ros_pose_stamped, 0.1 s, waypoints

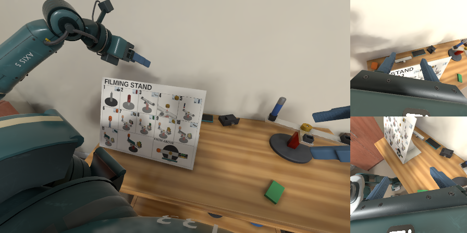R 412 -50 305, 1 74 -67, 100 -1 1, 108. L 394 447 346, 81 -2 -58, -3 -100 -1, 66. Base. Head 39 39. Camera 96 53 493, 60 48 -63, 62 -78 0
right_pose: {position: {x: 0.4122, y: -0.0505, z: 0.3046}, orientation: {x: -0.648, y: -0.644, z: -0.291, w: 0.283}}
right_gripper: {position: 0.1082}
left_pose: {position: {x: 0.3938, y: 0.4469, z: 0.3455}, orientation: {x: 0.890, y: -0.015, z: 0.456, w: 0.004}}
left_gripper: {position: 0.0660}
base: {forward: 0.0000, left: 0.0000, turn_left: 0.000}
head: {pan: 0.674, tilt: 0.687}

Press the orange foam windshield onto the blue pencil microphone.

right_pose: {position: {x: 0.4125, y: -0.0500, z: 0.3040}, orientation: {x: -0.645, y: -0.649, z: -0.291, w: 0.282}}
left_pose: {position: {x: 0.3936, y: 0.4470, z: 0.3456}, orientation: {x: 0.891, y: -0.019, z: 0.453, w: 0.007}}
base: {forward: -0.0098, left: 0.0339, turn_left: -0.039}
head: {pan: 0.666, tilt: 0.687}
